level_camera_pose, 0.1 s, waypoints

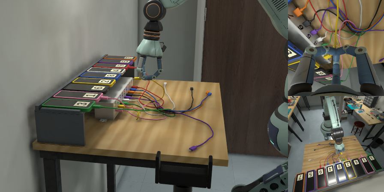R 10 352 1284, -12 99 -7, 42 -2 -91, 0, tips 0 -7 133, 7 4 133, -6 4 134. Base. Camera 474, 0 31 95, 100 -1 0
R503588571488599493542498409000t500500500i500500500m500500500 B500500500

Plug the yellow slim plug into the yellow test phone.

R495591571488599492543498410014t500517485i479487478m522486477 B501500500
